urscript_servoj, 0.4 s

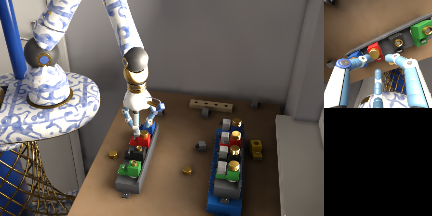R joints -15 28 -52 130 38 39 98, 357 -171 944, 0 1 -100, -96 -29 -1, 39, tips 0 -28 146, 24 13 146, -24 14 146. Torso joints 586. Base. Camera 301 -1218 1758, 10 81 -58, 99 -13 0
servoj([-0.2565, 0.4965, -0.9098, 2.2624, 0.6689, 0.6767, 1.7057])
rq_move(185)
set_thumb([0.000, -0.028, 0.146])
set_index([0.024, 0.013, 0.146])
set_middle([-0.024, 0.014, 0.146])
set_torso([0.586])
set_base([0.000, 0.000, 0.0000])

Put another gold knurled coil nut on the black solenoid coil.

servoj([-0.0925, 0.3816, -0.7351, 2.3440, 0.5046, 0.5681, 1.0429])
rq_move(184)
set_thumb([0.000, -0.027, 0.147])
set_index([0.024, 0.014, 0.146])
